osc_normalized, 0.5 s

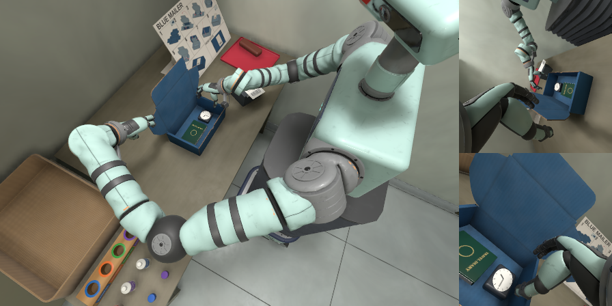R 495 -57 863, 17 7 -98, 99 -5 16, 63, tips 13 2 105, 18 77 105, 4 78 106. L 553 226 983, 30 -28 -91, 34 92 -17, 48, tips 13 -9 105, 18 -69 106, 3 -70 105. Base. Camera 173 421 1574, 16 -39 -91, -88 -47 5

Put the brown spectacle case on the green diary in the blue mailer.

[-0.097, -0.571, 0.071, 0.021, 0.073, -0.540, -0.45, 0.001, -0.024, -0.004, 0.000, 0.007, -0.004, 0.000, -0.004, 0.000, 0.000, 0.000, 0.000, 0.000, 0.000, 0.000, -0.19, 0.000, 0.000, 0.000, 0.000, 0.000, 0.000, 0.000, 0.000, 0.000, 0.000, 0.000, 0.000]
